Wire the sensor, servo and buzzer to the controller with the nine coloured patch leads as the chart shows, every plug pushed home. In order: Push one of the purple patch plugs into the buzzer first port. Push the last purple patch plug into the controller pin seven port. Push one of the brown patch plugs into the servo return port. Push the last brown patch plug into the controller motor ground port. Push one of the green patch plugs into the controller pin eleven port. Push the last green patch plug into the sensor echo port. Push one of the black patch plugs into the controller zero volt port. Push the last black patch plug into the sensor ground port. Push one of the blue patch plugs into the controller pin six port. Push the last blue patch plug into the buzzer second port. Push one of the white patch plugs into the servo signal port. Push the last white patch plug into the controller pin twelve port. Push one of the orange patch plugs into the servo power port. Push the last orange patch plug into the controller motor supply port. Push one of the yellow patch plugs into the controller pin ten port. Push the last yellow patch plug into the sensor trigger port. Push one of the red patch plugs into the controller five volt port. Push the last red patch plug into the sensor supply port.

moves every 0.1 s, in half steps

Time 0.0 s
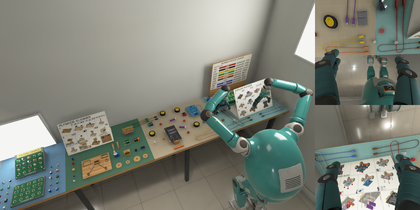C540 R712814597500600500403500476126t500425646i512574647m488574647e780774573 L619815584500600501597500524126t500575645i512426647m488426647e572772528

hold
R500494500e500510508 L500494500e495508507
R499478499e496518522 L501478499e492516518
R499462499e493514528 L500460500501500501500e493512522
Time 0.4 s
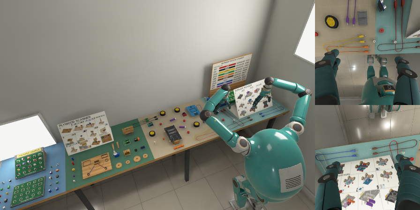C540 R712810596500600500403500476126t500425646i512574647m488574647e780776575 L619811583500600501597500524126t500575645i512426647m488426647e571773530

R501450499503500500500e489506526 L499448499e497502524
R501444499e485498522 L500444497e503494521
R500450500e484492518 L500450500500500500500e505490517
R499456501e485488513 L501458501e505488514
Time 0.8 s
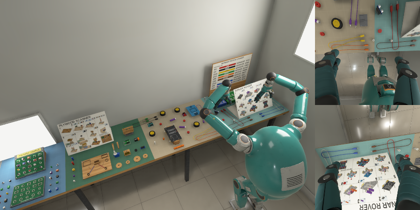C540 R712800596500600502403500476126t500425646i512574647m488574647e777776580 L619800583500600502597500524126t500575645i512426647m488426647e571772534

R499470501497500500500e494478503 L500472503e504488510
R500488503e502478496 L500488503497500500500e504500510
R500504503 L499504501e501514510
L499506501
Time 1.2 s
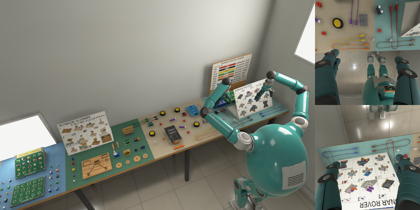C540 R712797597500600500403500476126t500425646i512574647m488574647e776772580 L619797584500600500597500524126t500575645i512426647m488426647e572772536

R500498500500500500500
hold
Rt500501500i500499500m500499500 Lt500499500i500501500m500501500
R503498497500502500500t500509500i500491500m500491500 L500494500504506496500t500491500i500509500m500509500
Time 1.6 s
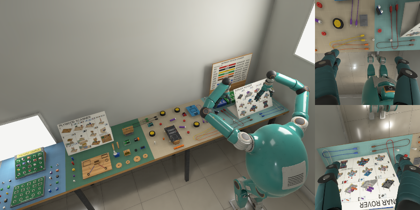C540 R712797597500600500403500476126t500425646i512574647m488574647e776772580 L619797584500600501597500524126t500575645i512426647m488426647e572772537

R507502496500506500500t500512500i500488500m500488500 L500486500510516493500t500488500i500512500m500512500e486488478
R515506492499510501500t500511500i500489500m500489500e522492486 L511478501516528488500t500489500i500511500m500511500e485472468
R526510487499516501500t500508499i500490499m500490499e535486473 L529472506522536483500t500491500i500511500m500511500e487476474
R536514483497524503500t500507500i500489500m500489500e547484466 L556472517525542480500t500493500i500511500m500511500e500492494
